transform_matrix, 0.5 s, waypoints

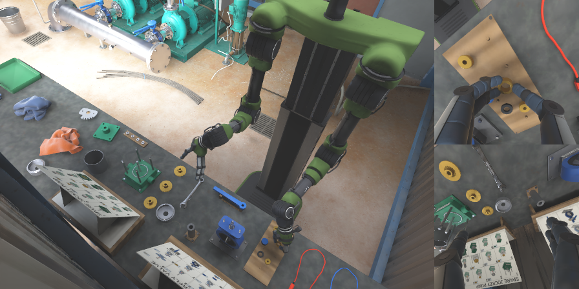R 518 -268 1103, 49 -7 -87, 30 95 9, 126, tips 0 -75 145, 12 74 146, -12 74 147. L 477 240 865, 0 0 -100, 60 80 0, 17, tips 0 18 145, 12 -16 147, -12 -17 147. Base. Camera 1047 241 2207, -51 -35 -79, -60 80 3
right matrix: -0.818 0.298 0.492 0.518 0.304 0.950 -0.070 -0.268 -0.489 0.092 -0.868 1.103; gripper: 0.126; thumb: 0.000 -0.075 0.145; index: 0.012 0.074 0.146; middle: -0.012 0.074 0.147
left matrix: -0.803 0.596 0.001 0.477 0.596 0.803 0.003 0.240 0.001 0.003 -1.000 0.865; gripper: 0.017; thumb: 0.000 0.018 0.145; index: 0.012 -0.016 0.147; middle: -0.012 -0.017 0.147
base: 0.000 0.000 0.000

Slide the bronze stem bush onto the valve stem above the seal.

right matrix: -0.818 0.298 0.492 0.518 0.304 0.950 -0.070 -0.268 -0.488 0.093 -0.868 1.103; index: 0.012 0.074 0.147; middle: -0.012 0.074 0.146
left matrix: -0.533 0.846 0.001 0.506 0.846 0.533 0.002 0.216 0.001 0.003 -1.000 0.990; gripper: 0.001; thumb: 0.000 0.007 0.141; index: 0.012 -0.005 0.143; middle: -0.012 -0.008 0.144
